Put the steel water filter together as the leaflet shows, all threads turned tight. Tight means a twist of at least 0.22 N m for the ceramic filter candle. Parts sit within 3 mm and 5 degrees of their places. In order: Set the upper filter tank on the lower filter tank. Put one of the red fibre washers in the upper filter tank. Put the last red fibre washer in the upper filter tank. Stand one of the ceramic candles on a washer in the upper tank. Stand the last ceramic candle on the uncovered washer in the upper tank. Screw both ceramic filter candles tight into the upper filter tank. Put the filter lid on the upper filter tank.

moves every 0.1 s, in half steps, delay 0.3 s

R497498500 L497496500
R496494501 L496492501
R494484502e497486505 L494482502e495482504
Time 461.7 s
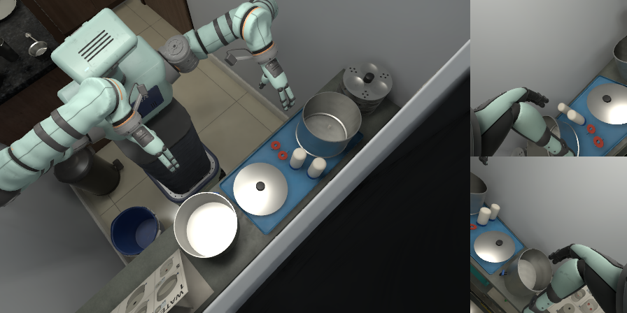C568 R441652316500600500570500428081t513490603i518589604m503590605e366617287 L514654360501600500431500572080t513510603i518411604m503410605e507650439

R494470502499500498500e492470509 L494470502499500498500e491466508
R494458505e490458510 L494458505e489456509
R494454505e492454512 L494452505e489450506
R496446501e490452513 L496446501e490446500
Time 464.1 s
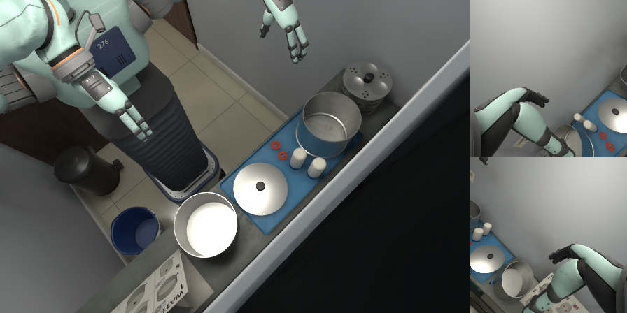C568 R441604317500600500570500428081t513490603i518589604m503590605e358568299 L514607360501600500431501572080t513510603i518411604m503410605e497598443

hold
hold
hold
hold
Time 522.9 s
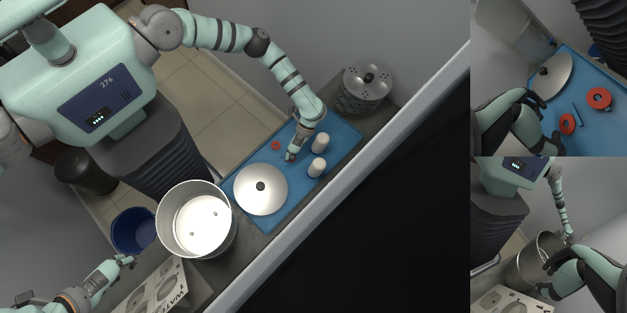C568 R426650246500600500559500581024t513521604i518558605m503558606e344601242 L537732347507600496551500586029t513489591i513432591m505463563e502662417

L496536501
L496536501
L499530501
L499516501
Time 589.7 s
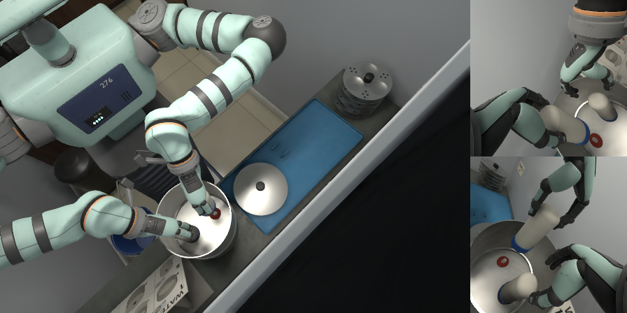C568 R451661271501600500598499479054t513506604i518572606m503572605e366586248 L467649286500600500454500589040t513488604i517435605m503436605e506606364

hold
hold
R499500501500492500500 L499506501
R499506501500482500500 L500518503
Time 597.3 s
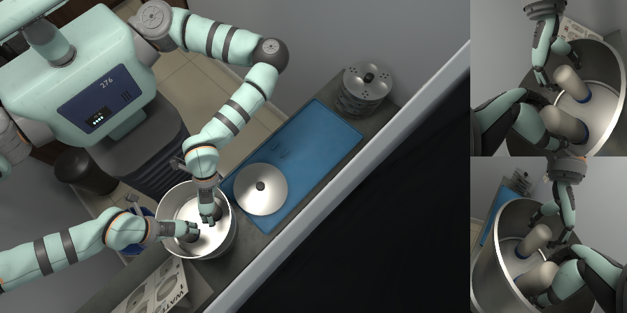C568 R450679271499600500599501510054t513506605i518572606m504573605e369600243 L468679286499600501484499599053t512494605i518428605m503428605e510625369

R497496503500410500500 L499498501501406499500
R496496504501404499500 L497496500501400499500
R497496503503410500500 L497496503501406499500
R499496504503444500500 L499494504500442497500
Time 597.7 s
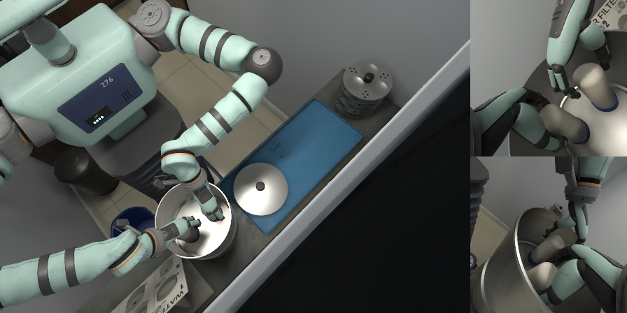C568 R451679271499600499573501568054t513506605i518572606m504573605e368611240 L468679286499600500425499566053t512494605i518428605m503428605e503618354

R500498506500480500500 L500494506500478497500
hold
hold
hold
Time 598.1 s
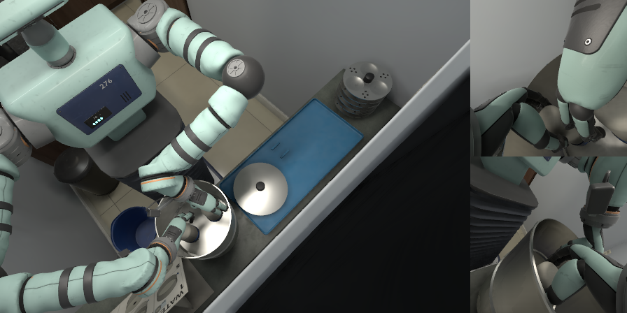C568 R451679271500600501538499592054t513506605i518572606m504573605e374619241 L468679286500600499404500528053t512494605i518428605m503428605e495611344

hold
L500498500
R500498500 L500500500
hold
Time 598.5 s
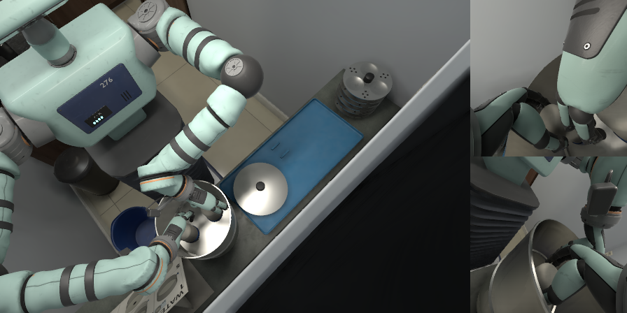C568 R451679271500600500538500593054t513506605i518572606m504573605e374619241 L468679287500600500404500527053t512494605i518428605m503428605e494610344

hold
L499496504
hold
Rt500504500i500496500m500495500 Lt500495500i499505500m500505500
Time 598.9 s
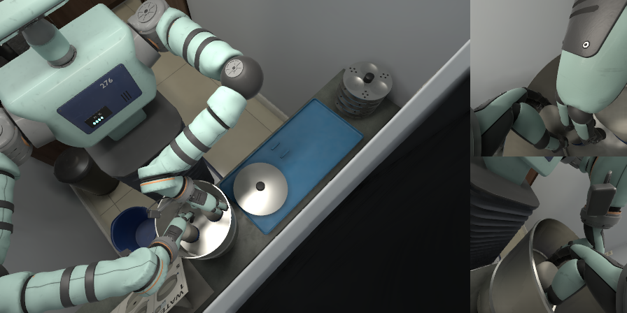C568 R451679271500600500538500593054t513506605i518572606m504573605e374619241 L468679286500600500404500527053t512494605i518428605m503428605e494611344

hold
Rt500504500i500496500m500495500 Lm500505500
Rt500504500i500495500m500495500 Lt500496500i500505500m500505500
Rt500504500i500495500m500495500 Lt500501500i500505500m500505500
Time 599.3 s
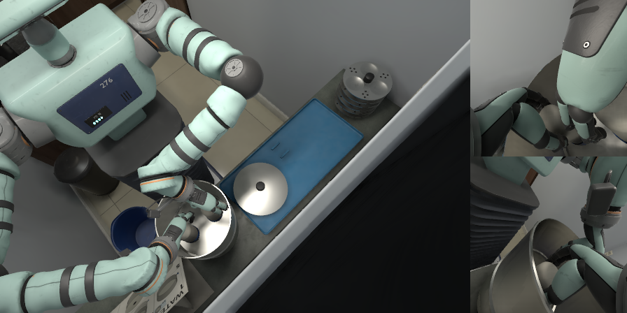C568 R451679271500600500538500593050t513508605i518571606m504570606e374619241 L468679286500600500404500527049t513492605i518430605m503430605e494611344

Rt500499500i500495500m500495500 Li501500500m500502500
Rt500503499i500498499m500499499 Lt501493499i500504499m500502499
Rt500512499i499493499m500497499 Lt501483498i500509499m500504499
Rt501520497i499489498m500495498 Lt501478496i499514498m500507498
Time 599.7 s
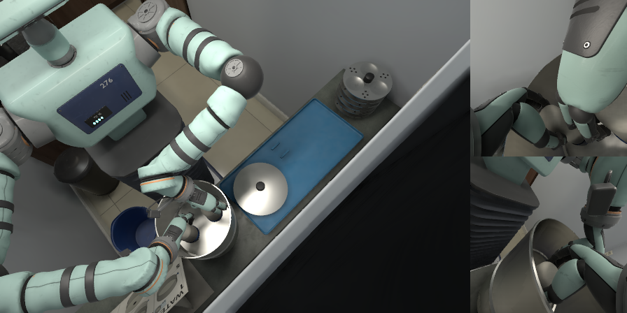C568 R451679271500600500538500593043t513510605i518566606m504566606e374619241 L468679286500600500404500527044t512490605i518434606m503435606e494611344

Rt501521496i499488498m500493498
R500496503500522500500t501522496i500486498m500491498 L500498503500522500500t501479496i499515497m501509498
R500498503500560500500e465474494 L500498503501562501500
R500498503500586500500i499485497 L499498504501588501500
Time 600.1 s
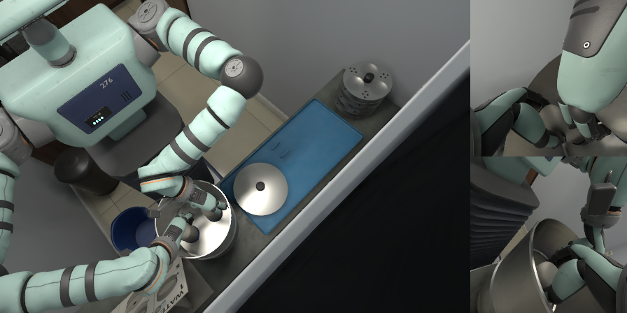C568 R451679271500600500538500593041t513512605i518565605m504565605e374619241 L468679286500600500404500527041t513488604i518434605m503435605e494611344

R500498503499596499500t502521496i499486497 L499498504499596501500
R500498503499590499500e503404520 L499498504499588501500
R500498503501572499500 L499498504500574500500
R497498503501562501500e517456517 L499500504500564500500
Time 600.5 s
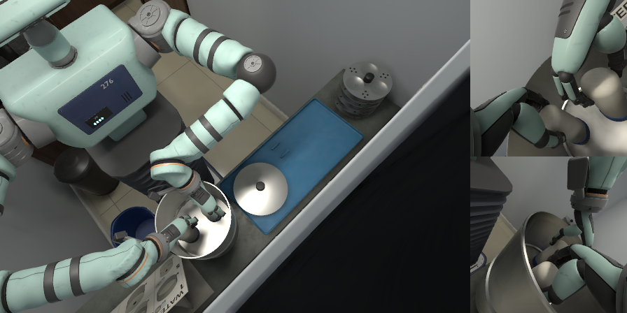C568 R451679271500600499576501565040t513512605i518565605m503565605e368613240 L468679286500600501427500568040t512488604i517434605m503435605e501618352

R496498504501566501500e499514496 L499500504499568501500
R499498501500580500500 L499498504500582503500
R497498500499592499500 L499500504501592501500
R499498501499598499500 L499500504500596500500
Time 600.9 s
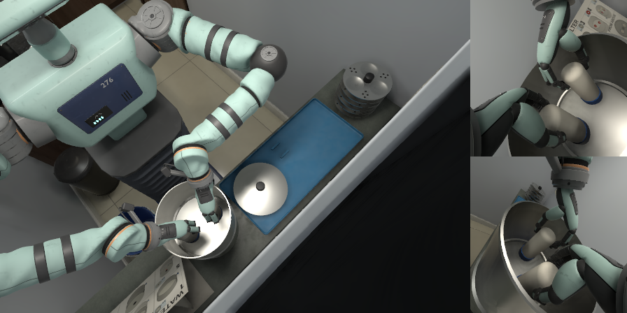C568 R451679271499600500599501515040t512512604i518564605m503565605e370597244 L468679286501600500474500597040t513488604i518434605m503435605e509626365

R499498501499598499500 L499498504500596503500
R499498501497598500500 L500498506500596503500
R499498501499598501500e590470548 L499498504500596503500
R497498503499596501500e592458564 L499498504501598501500
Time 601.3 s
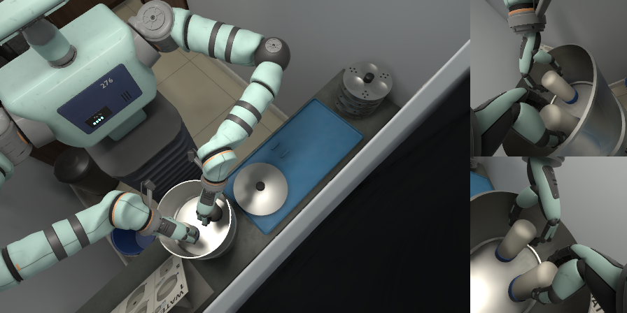C568 R451679271500600501586500449040t513512605i519565605m503565605e374601243 L468679286501600500542499591040t513487604i518434605m503435605e511627372

R497498503499582501500 L499498504499582501500
R497498503499546501500 L499498504499544501500
L497498503500514500500
hold
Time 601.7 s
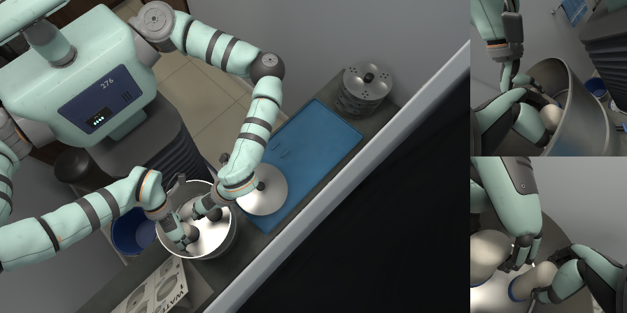C568 R451679270501600500532500405040t514512605i519565605m503565605e392595253 L468679286500600500591500541040t513487604i518434605m503435605e508633365

hold
R497498503500496500500t500513498i499491499m500495499 L499498504501496499500t500488498i500510499m500506499
R497498503500494500500t500502500i500498500m500499500 L499498504501494499500t500498500i500502500m500501500
R497496503500494500500t500499500i500501500m500501500 L499498501500494500500t500501500i500499500m500499500
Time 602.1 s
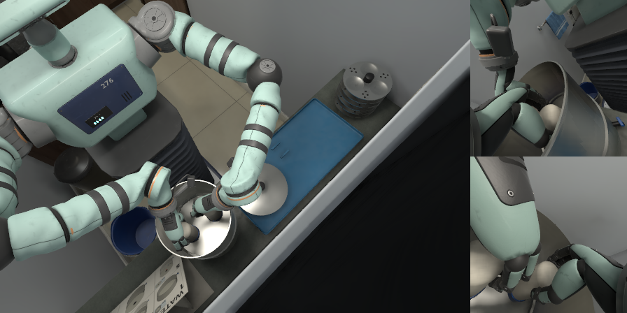C568 R451679270500600500520500402040t514512605i519565605m503565605e397593258 L468679286500600499596501530040t512487604i517434605m503435605e507634362

R499496501500486500500t499499500i500501500m500502500 L500496503500486500500t501501500i500498500m500499500
R499498501500456500500t499498500i500502500m500502500 L500496503501454499500t501502500i500498500m500498500
R500496503500424500500t499497500i500502500m500503500 L500498500501422499500t501502500i500498500m500498500
R497496503500408500500t499495500i500506500m500506500 L500496500500408500500t500505500i499496500m500495500
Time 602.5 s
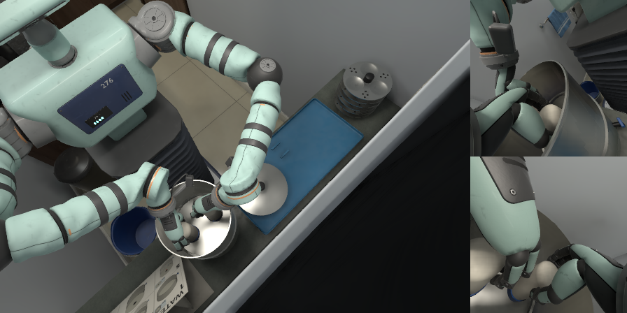C568 R451679271500600500524500403043t514511605i519567605m503566606e396593257 L468679287500600500594500534043t512489604i518432605m503433606e507634363

R496498501500406500500t499496500i499504500m500505500e417530453 L497496500500406500500i499496500
R497498500501406499500t499498500m500503500 L496496501500406500500t500503500i500496500e507466515
R499496501501404499500 L496496501499406501500i501500500m500499500
R497498503501404499500 L497498500497406500500i500501500
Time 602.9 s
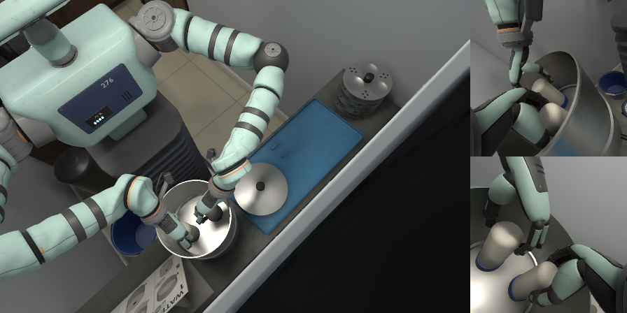C568 R451679271499600500572501431051t514507605i519571605m503571605e385598248 L469679287501600501561499580050t512492604i518428605m503429606e511629370

R497498503501408499500e477472503 L500498500499408499500i500502500m500501500
R499496501501420499500 L500496500499420499500
R504494499500436497500e507484507 L499496501499434499500
R506494500500444497500e490546485 L499496501500440500500
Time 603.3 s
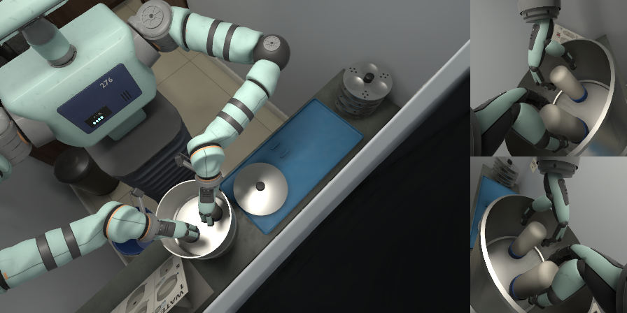C568 R450680271499600500600501495054t513506605i518572605m503572605e370601243 L468679287500600501495499600054t512494604i518427605m503427606e511624370

R500496503500432500500e478596471 L499498501500430500500
R496498501500416500500 L497498500500416500500
R494498500501408499500 L496496499501408499500
R496496501501406499500 L497494500501408499500
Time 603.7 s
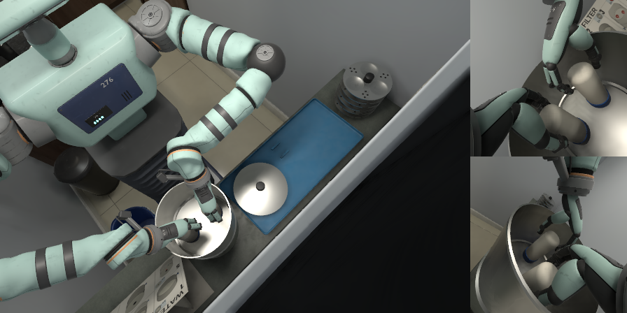C568 R451679271500600499590501544054t513506605i518572605m503572605e369599243 L468679287499600500446500584053t513494604i518428605m503428606e507621361

R499496504501432499500 L500494503500434500500
R502496507500472500500 L501496504500470500500
hold
R499496507
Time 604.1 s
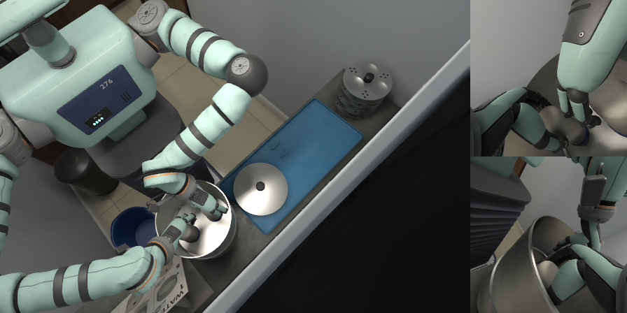C568 R451679270501600500544499590054t513506605i518572605m503572605e372618240 L468679286500600500406500534053t513494604i518428605m503428606e497613347

hold
hold
Rt500503500i500497500m500496500 Lt500496500i500503500m500504500
Rt500505500i500495500m500495500 Lt500495500i500504500m500505500
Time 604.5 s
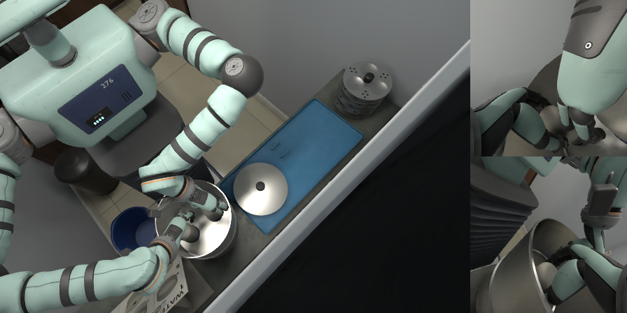C568 R451679271500600500538500592054t513506605i518572605m503572605e374619241 L468679286500600500404500528053t513494604i518428605m503428606e494610344

R500498503m500495500 Lt500495500i500504500m500505500
Rt500504500i500495500m500495500 Lt500495500i500505500m500506500
Rt500504500i500495500m500495500 Lt500501500i500505500m500506500
Rt500499500i500495500m500495500 Lt500501500i500505500m500506500
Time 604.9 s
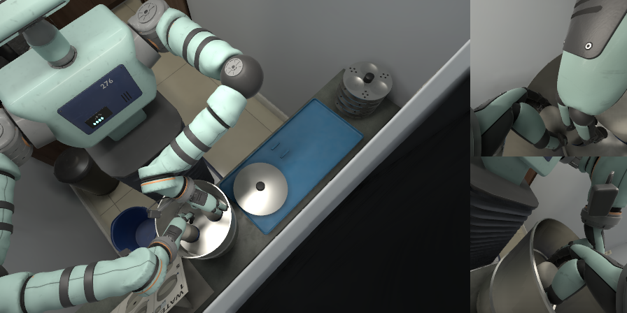C568 R451679271500600500539500592047t513509605i518569605m503569606e374619241 L468679286500600500404500528047t513491604i518431605m503432606e494610344

Rt500505499i500497499m500498499 Lt500498500i500501500m500502499
Rt501513498i500493499m500496499 Lt500488499i500505499m501503498
Rt501522496i500488498m500494498 Lt501480497i500509498m501505498
Lt501477496i500512498m500507498
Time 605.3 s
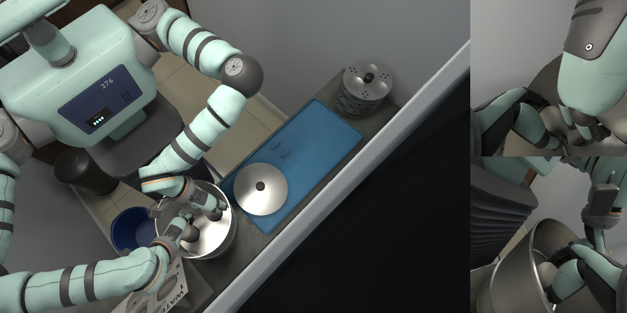C568 R451679271500600500539500592043t513510605i518565606m503565606e374619241 L468679286500600500404500528043t513491605i518435606m503436606e494610344

R500496503500512500500t501522496i499486497m501491498 L499496504500512500500t501479496
R500498503499548501500i499485497e476476496 L500498503500548500500t501479496i499513498m500509498
R500498503499580501500 L500498503500582500500t500485498i499510499m501507499
R501498501499594499500 L499498504500596500500
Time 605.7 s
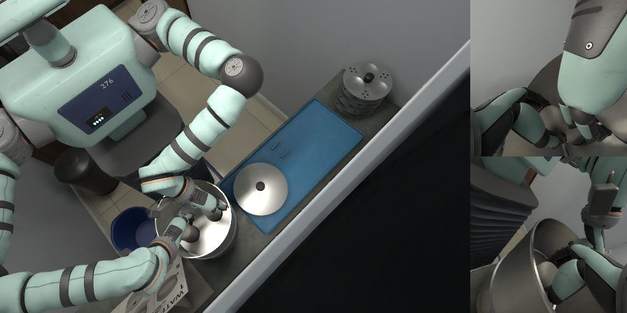C568 R451679271500600500540500592040t513512604i518565605m503565605e374619241 L468679286500600500404500529040t513488604i518435605m503435605e494610344

R501498501499594499500e492412514 L499498504499594501500t500482497i500511498m501508498
R500498500501580499500e520398528 L499498504499580501500t500480496i500513497m500509498e538532567
R499498501503566500500e519440521 L501500504499568501500t500479496i499514497
R497498503501564501500e497506497 L500500503500566500500
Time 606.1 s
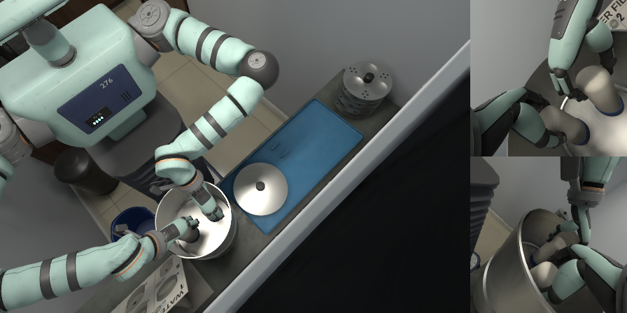C568 R451679271500600499584501554040t513512604i518565605m504565605e367610240 L468679286500600501437500577041t513488605i518435606m503435606e503619355

R497500500499578501500 L499498504500578500500
R499498499499592499500t504522496m500491498 L499498504501592501500
R499498499499598499500 L499500504500596503500
R499498499499598499500 L500500503499596501500
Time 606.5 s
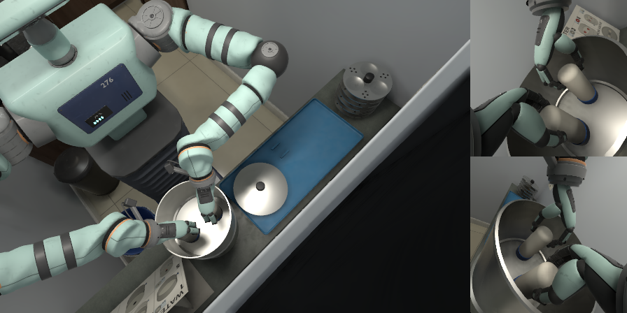C568 R451679271499600501600501504040t512512604i518565605m504565605e369599243 L468679286501600500486500599040t514488605i518435605m503435606e509625366

R500498500499598499500 L500498503499596501500
R499498499500596500500e587470545 L500498503501598501500
R497498500500596500500 L500498503501598501500
R497498500499588501500e580458564 L500498503500588503500
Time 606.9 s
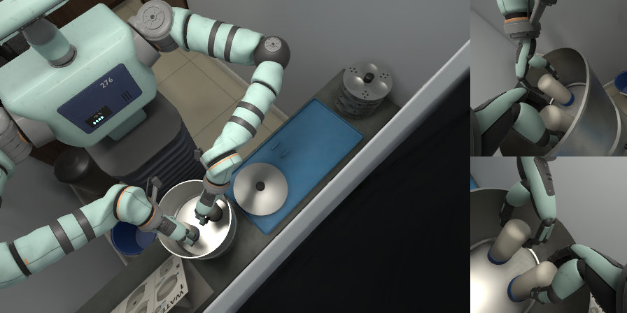C568 R451679270500600500577500437040t515512605i518565605m503564605e377602244 L468679286501600500555499584040t514488605i517435605m502435606e511626371

R499498501499552501500t499522495 L499498501499554501500
R499498501499518499500
Lt499480496i500515497m501510497
hold
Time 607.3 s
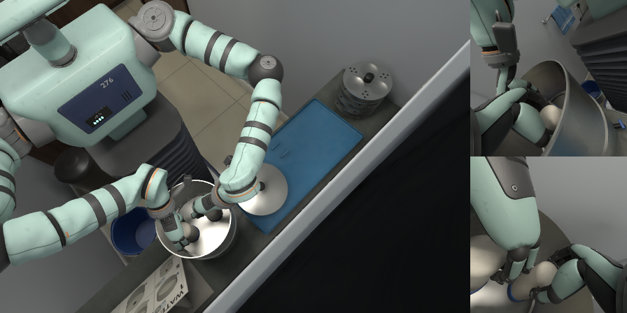C568 R451679270500600500523500403040t515512605i518564605m503564605e395594256 L468679287500600500595500533040t514487605i517435605m502435606e507632363

Rt500516498i499490499m500495499 Lt499488499i500509499m501506499
R497498500500496500500t500505500i500497500m500498500 L499498501501498501500t500496500i500502500m500502500
R497498500501494501500t500499500i500501500m500501500 L499498501501496501500t501500500i499499500m500499500
R497498500501492501500t500499500i500501500m500502500 L499498501500494500500t501501500i499499500m500499500
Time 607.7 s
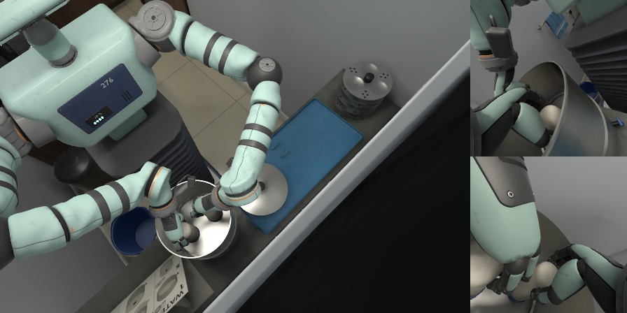C568 R451679270501600500519499402040t514512604i518564605m503564605e397593258 L468679287500600499596500529040t513488605i518435605m503435606e507633362

R497498500500484500500t499499500i500502500m500502500 L499498501500484500500t501502500i499498500m500498500
R499498501500452500500t499498500i500502500m500503500 L499498501501450499500t500502500i500498500m500498500
R499498501500422500500t499495500i500506500m500507500 L497498500501420499500t500505500i500494500m500493500
R496496501500408497500t498496500 L497496500499408499500t500504500m500494499
